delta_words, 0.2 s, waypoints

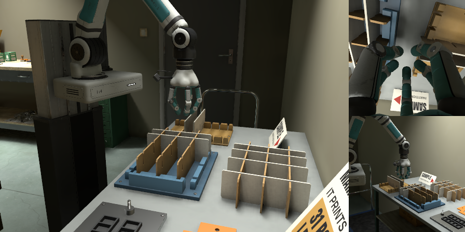R 35 280 1022, 0 100 -1, 86 0 51, 30, tips 0 -24 146, 23 -7 147, 12 18 146, -14 19 146, -23 -7 146. Base. Camera 416, 0 28 96, 100 0 0

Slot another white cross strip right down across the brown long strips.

R right 6 away 30 tipaway 1 cw 10 open 1t500500500i499500500m501500500r501500500l500500500
